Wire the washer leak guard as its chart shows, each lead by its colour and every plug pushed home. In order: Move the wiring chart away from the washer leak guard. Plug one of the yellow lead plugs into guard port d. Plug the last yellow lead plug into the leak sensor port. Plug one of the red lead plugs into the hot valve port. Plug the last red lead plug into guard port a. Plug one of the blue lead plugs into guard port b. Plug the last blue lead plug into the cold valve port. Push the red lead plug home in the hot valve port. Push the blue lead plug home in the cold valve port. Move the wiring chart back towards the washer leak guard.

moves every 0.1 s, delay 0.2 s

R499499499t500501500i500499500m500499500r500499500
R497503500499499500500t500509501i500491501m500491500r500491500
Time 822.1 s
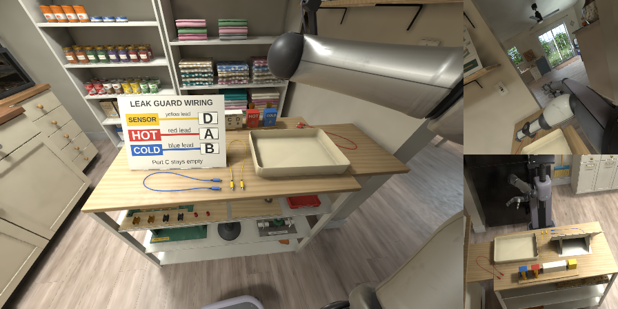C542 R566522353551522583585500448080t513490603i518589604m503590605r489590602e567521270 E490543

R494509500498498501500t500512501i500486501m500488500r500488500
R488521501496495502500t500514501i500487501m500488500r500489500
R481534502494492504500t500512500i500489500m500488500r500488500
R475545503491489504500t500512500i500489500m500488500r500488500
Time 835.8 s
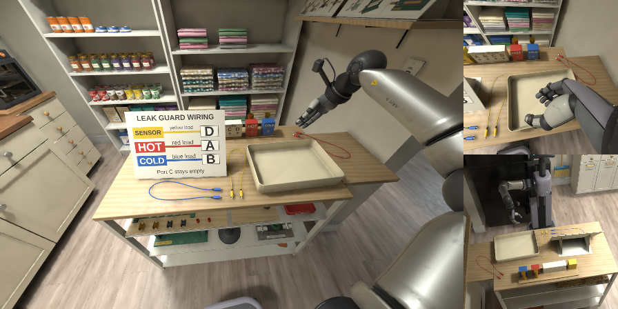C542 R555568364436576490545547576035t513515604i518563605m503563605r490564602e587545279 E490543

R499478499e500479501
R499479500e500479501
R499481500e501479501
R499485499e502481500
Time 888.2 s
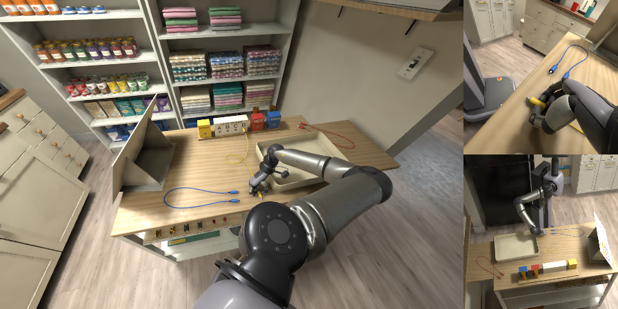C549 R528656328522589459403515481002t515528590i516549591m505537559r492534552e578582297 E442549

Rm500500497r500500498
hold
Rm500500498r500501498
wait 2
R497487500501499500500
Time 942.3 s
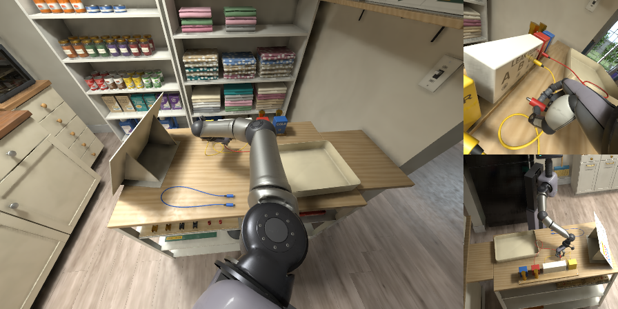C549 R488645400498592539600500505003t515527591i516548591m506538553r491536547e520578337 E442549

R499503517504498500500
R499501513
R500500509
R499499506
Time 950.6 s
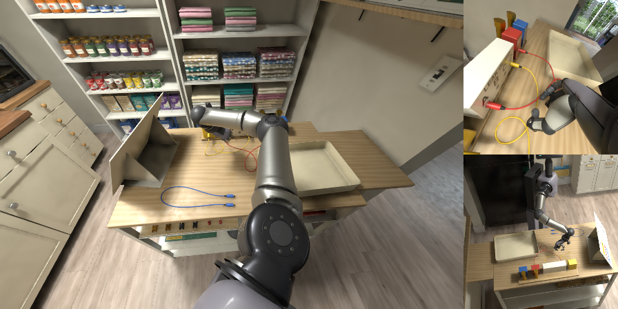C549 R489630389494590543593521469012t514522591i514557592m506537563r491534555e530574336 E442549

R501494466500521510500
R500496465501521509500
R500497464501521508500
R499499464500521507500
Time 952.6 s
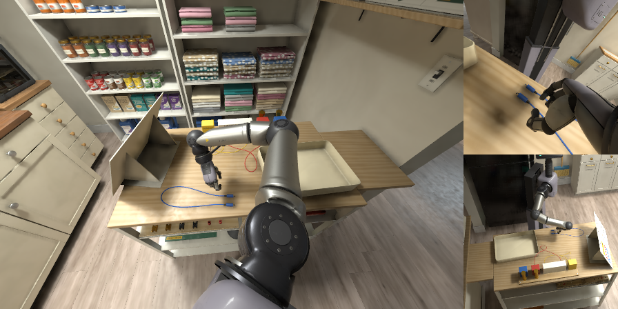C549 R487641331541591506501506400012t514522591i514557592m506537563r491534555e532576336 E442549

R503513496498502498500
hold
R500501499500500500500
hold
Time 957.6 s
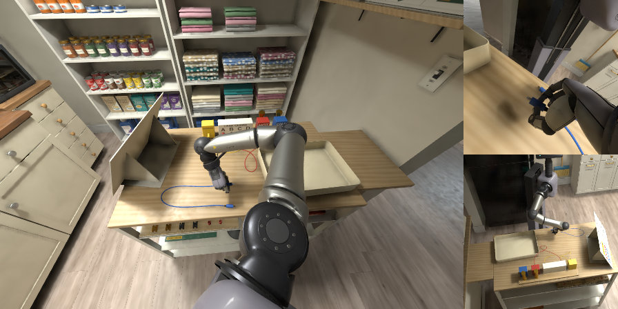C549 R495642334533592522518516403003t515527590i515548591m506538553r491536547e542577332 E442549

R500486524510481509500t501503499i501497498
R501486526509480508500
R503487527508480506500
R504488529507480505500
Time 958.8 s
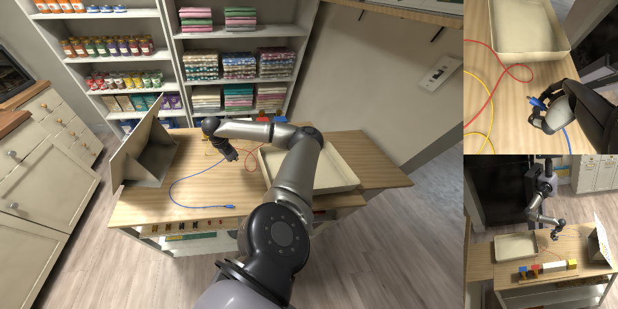C549 R497631367489587549573540445004t515527590i516548591m506538553r491536547e549577329 E442549

R503504528500480489500i500494497
R502506527500481488500i500495498
R502508526500481488500
R502509526500481487500
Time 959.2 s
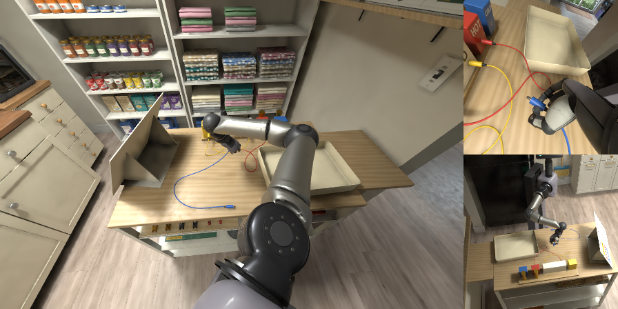C549 R498632377488588546589530465004t515527590i515548591m506538553r491536547e545576331 E442549

R502511526500481487500i501494497
R501514527500481487500t501506497
R501517528501482488500t501508497i502493496
R501521529501484489500t501509496i502492495
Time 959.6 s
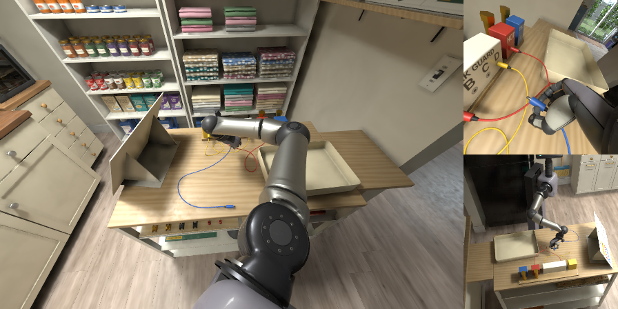C549 R499635386491590543597517485004t515527590i515548591m506538553r491536547e541576332 E442549

R500524528501486491500
R499523523501490494500t501510496i501490495
R499518515
R499510508501498499500
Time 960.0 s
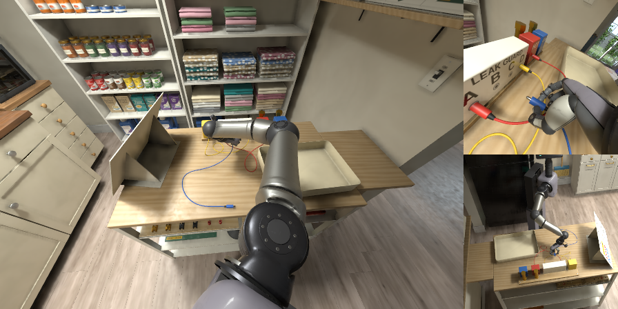C549 R500644397495591541600502507003t515527590i517548591m506538553r491536547e532577335 E442549

Rt501508497i499492496
Rt500505498i499494497r500500499
Ri499495498
Ri501495498
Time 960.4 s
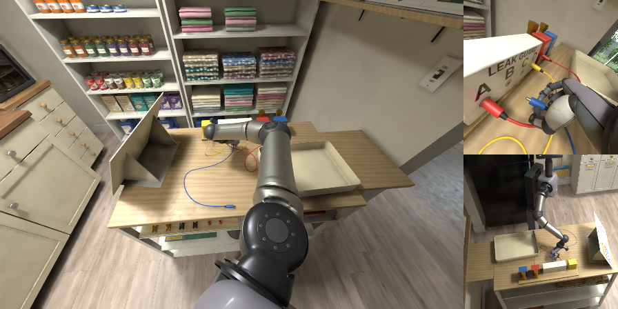C549 R499648400496591542600500510003t515527590i517548592m506538553r491536547e530578336 E442549

Rr500500501
hold
hold
hold
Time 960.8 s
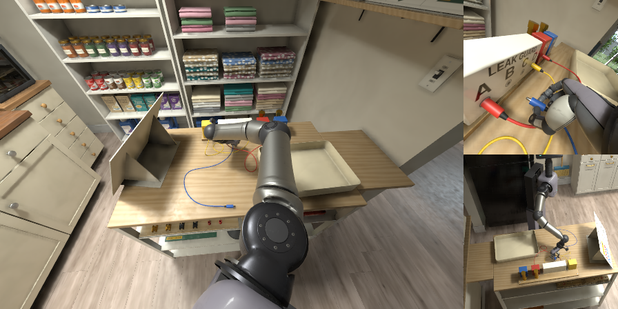C549 R499648400496591542600500510003t514527590i515548592m506538553r491536547e530578336 E442549

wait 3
R500498504501501500500
R500498510501502500500e494504500
R499498515502503500500
R499498517502503500500
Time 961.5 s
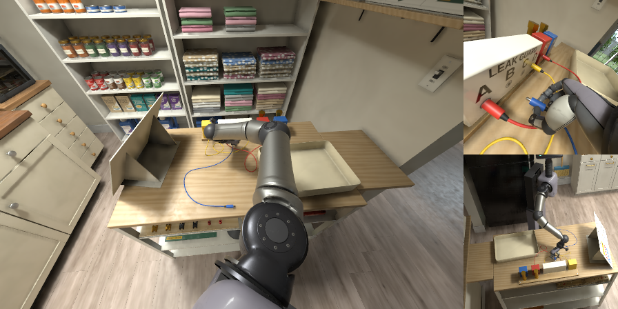C549 R500648401496590543600500509003t514527590i515548592m506538553r491536548e530578336 E442549

R499498516502503500500
R499498513502502500500
R499498510
R499499508
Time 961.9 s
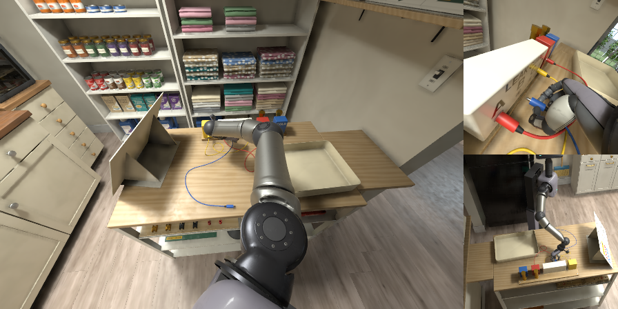C549 R499647408498589545600500505003t514527590i515548592m506538553r491536548e524580337 E442549

R499499506
R499499504
R500499503
R500499502
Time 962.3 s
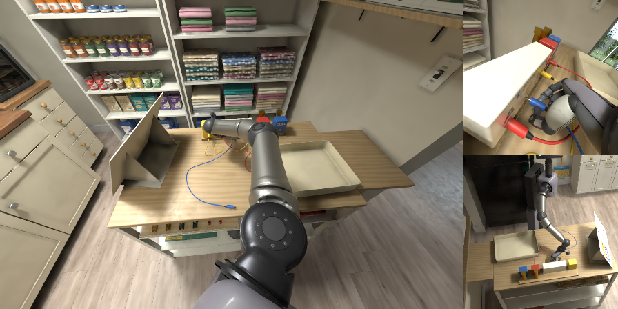C549 R499647411498589545600500505003t514527590i515548592m506538553r491536548e522580337 E442549

R499500502
hold
Rt501506498i501493497
R499499500t501507497i501492496
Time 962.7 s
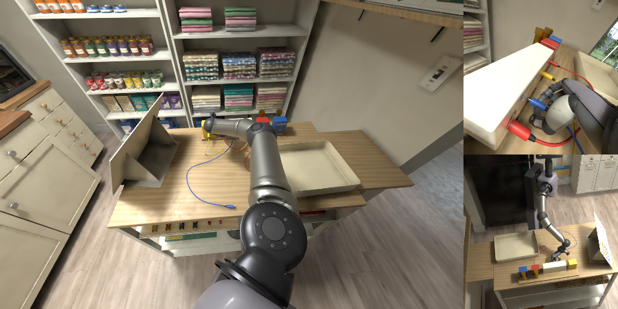C549 R499647412498589545600500505003t514527590i515548592m506538553r491536548e520580337 E442549

Rt502508497r500500499
Rt502511495i502489493
R499499501t503517491i504484489m500499501r500500501
R498499503t503520489i504481486r500500501
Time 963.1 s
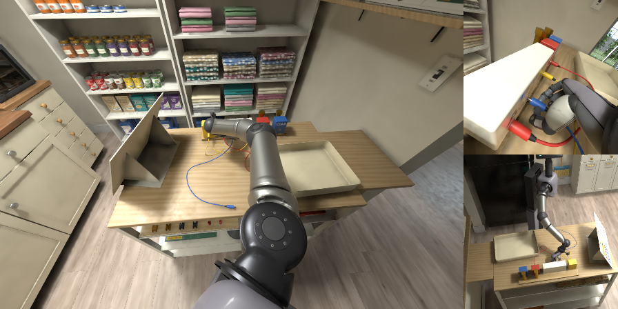C549 R499647412498589545600500505003t514527590i516548592m506538553r491536547e521580337 E442549

R497499505
R497499505m500500499r500500499
R499500505
R499501506
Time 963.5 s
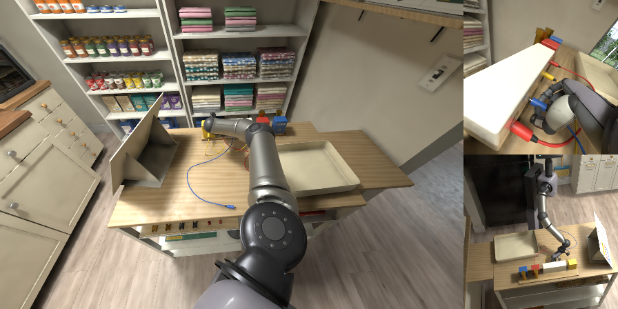C549 R499647413498589545600500505001t513528590i515547592m506537554r491536548e520581338 E442549

R498502506
R497502506
R495501506
R495500506
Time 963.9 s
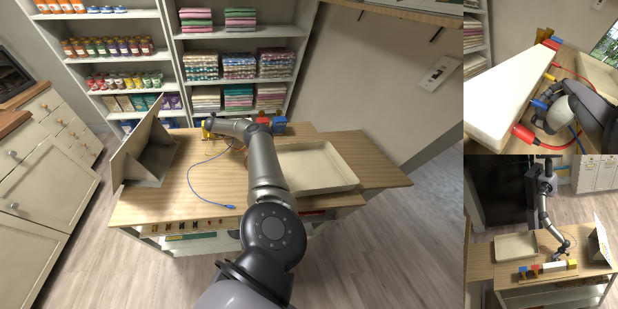C549 R499648414498589545600500504001t511529589i515547591m506537553r491536547e518581338 E442549

R496499507
R497499507t507519489
hold
R498501505
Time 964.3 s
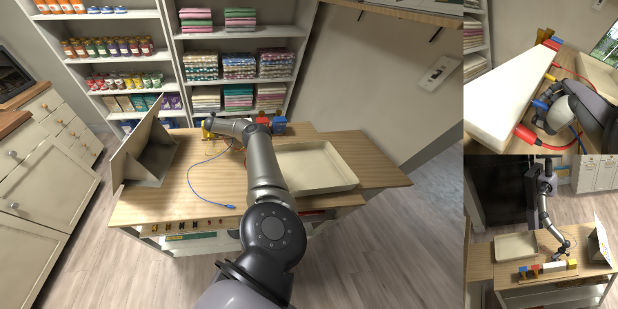C549 R499647415498589545600500505001t511529589i515548591m506537553r491536547e517582338 E442549

hold
R497501504
hold
hold
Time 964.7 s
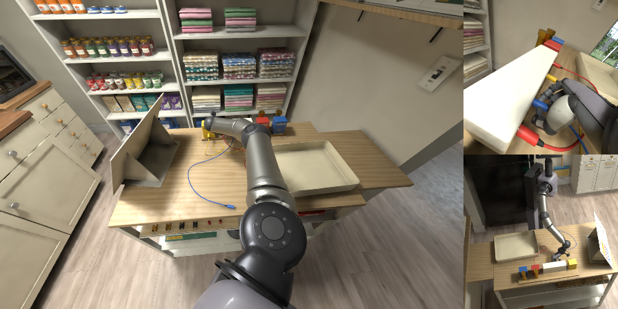C549 R499647416498589545600500504001t511529589i515548591m506537553r491536547e516582338 E442549

R498500502
R498500499
R499499497t508519489i504481487
R500499495500500500500
R500499495
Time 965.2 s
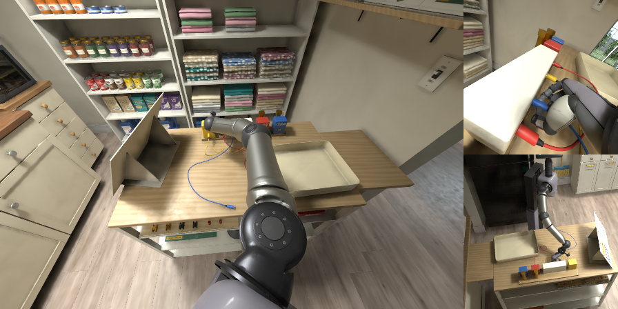C549 R499647415498589546600500505001t512529590i515548591m506537553r491536547e518581338 E442549

hold
R500498496t504516491i503485490m500501500
hold
R501498497t503518490i503483489
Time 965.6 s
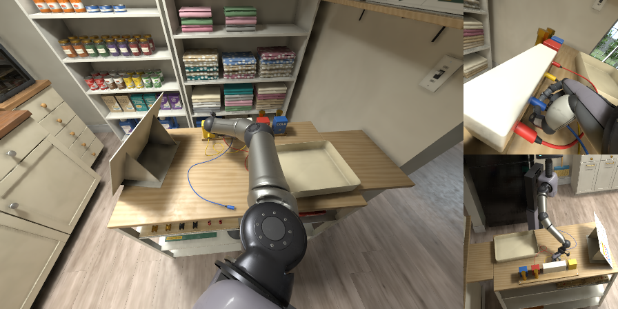C549 R499647413498589545600500505001t515528590i516547592m506537553r491536547e519581337 E442549

Rt503520488i504481487
hold
R500498498
hold
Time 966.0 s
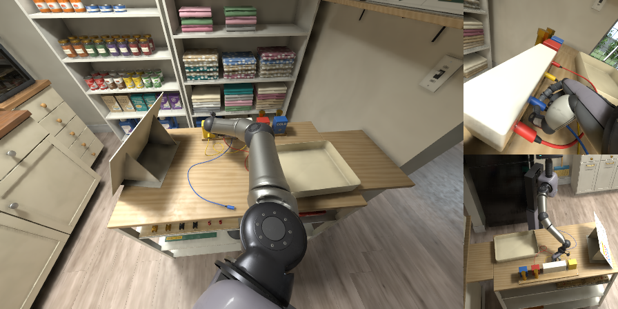C549 R499647413498589545600500505002t516528590i516547592m506538553r491536547e519581337 E442549

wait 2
Rt503517490i504484488
Rt501508497i501492496
Rt500499500i501500500
Rt500498500i500502500
Rt500497500i500503500
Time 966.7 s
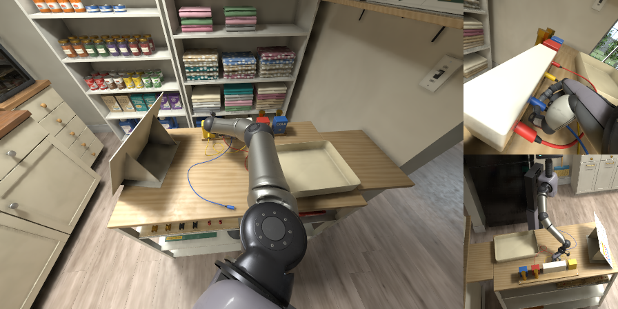C549 R499647413498589545600500505003t515527590i515548592m506538553r491536547e519581337 E442549

Rt500497499i500503499
Rt499494500i499508499m500499504r500499503
Rt499497500i499506499m500498506r500498505
R500499499m500498506r500498506
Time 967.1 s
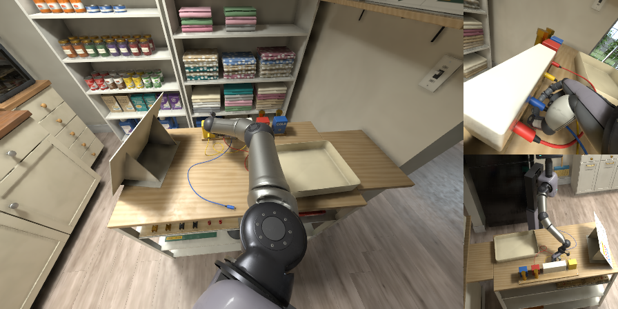C549 R499647413498589545600500505008t516523590i515551592m506538553r491536547e519581337 E442549

Rm499500505r500499505
Rt499499501m499500504
R500492494r500500502
R500484488500501501500t498499500
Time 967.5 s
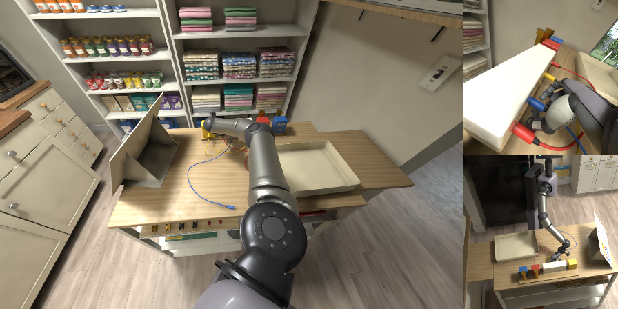C549 R499647413498589545600500505012t515522590i514557591m505536560r491534554e519581337 E442549

R500474479499505504500t499500500
R500468471499509507500
R499468466499513511500
R498473464499515513500
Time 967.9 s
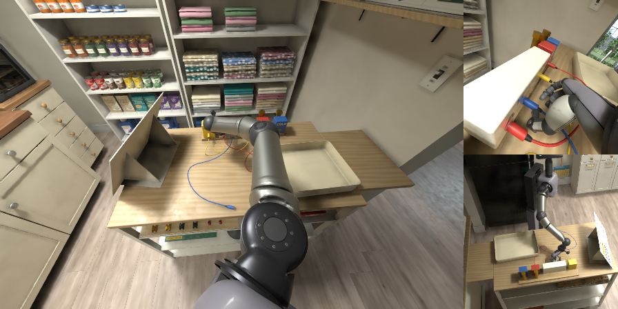C549 R499643410497589545600502503012t514521591i514557591m505536562r491534555e524578337 E442549

R498479465498517514500
R497484466499518515500
R497487466499518515500
R497489466499518515500
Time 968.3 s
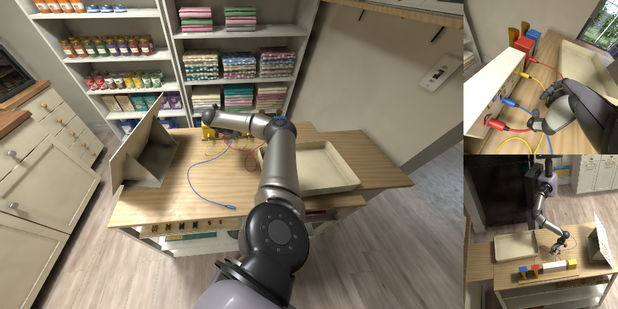C549 R498632396491589545597519483012t514522591i514557591m505536562r491534555e536575334 E442549

R498491465499518514500
R498493464500518514500
R497494462500519513500
R497495460500519513500
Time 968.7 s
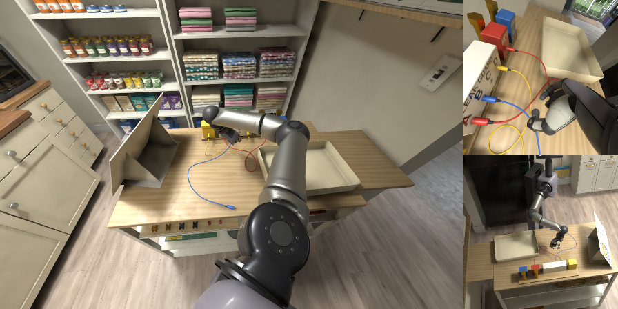C549 R497629385485587548586535463012t514522591i514557591m505536562r491534555e544576331 E442549

R497496458499519511500
R498498457498519510500
R497500458497519507500
R496501459497519505500
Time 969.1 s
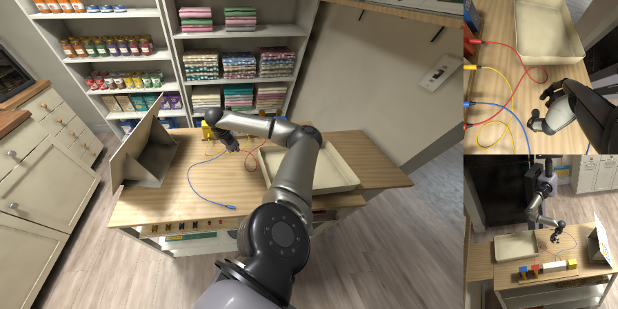C549 R496627371484584552569547445012t514522591i514557591m505536562r491534555e551577327 E442549

R495503459496519502500
R495503460495519499500
R495504461494520497500
R494505463493520496500
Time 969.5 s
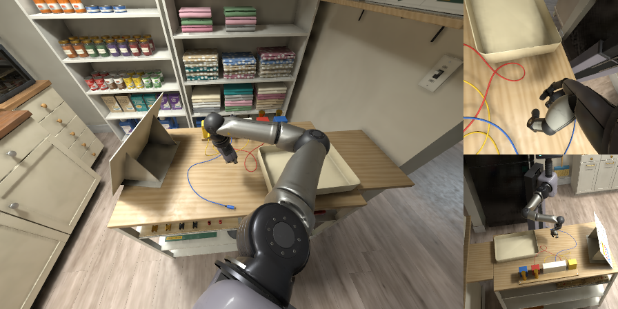C549 R495627358489585552553549431012t514522591i514557591m505536562r491534555e553578326 E442549

R493506464492520494500
R492507466491520493500
R492508469491520492500
R493508471490519492500
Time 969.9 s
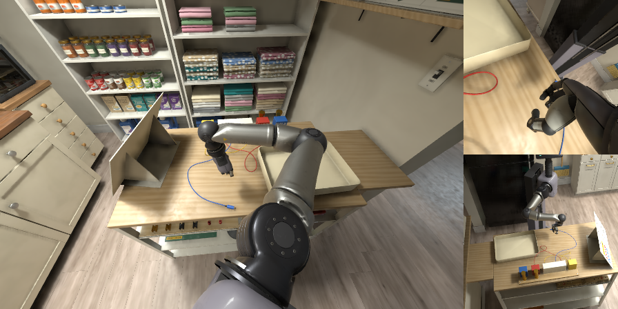C549 R494630343508589545534540415012t514522591i514557591m505536562r491534555e550577328 E442549

R493509473490519492500
R494510474490519492500
R493511476489519493500
R494512478489518493500
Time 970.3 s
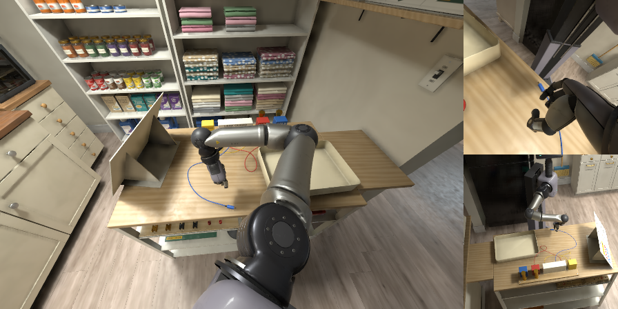C549 R492633333524592532519528406012t514522591i514557591m505536562r491534555e546576330 E442549

R494514479489518493500
R495516480489518492500
R496518481489517493500
R498520483489515494500
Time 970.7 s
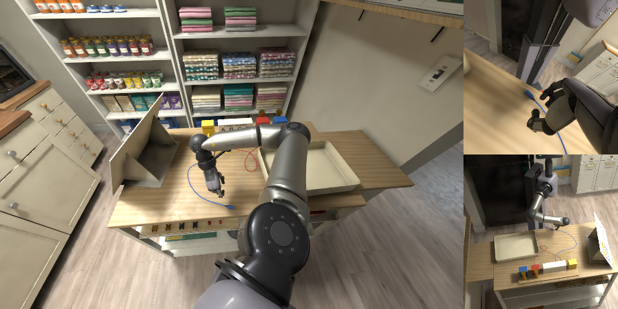C549 R490638324539591510496513401012t514522591i514557591m505536562r491534555e541576333 E442549

R500520486492512496500
R503520490494508498500
R503514494
R502507497499502500500
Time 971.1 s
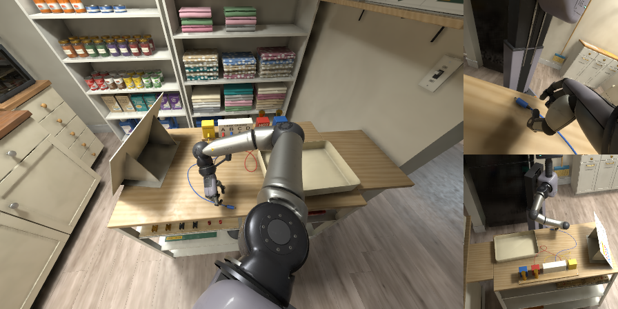C549 R490644318546589493480503402012t514522591i514557591m505536562r491534555e539577333 E442549

hold
hold
hold
R504504497
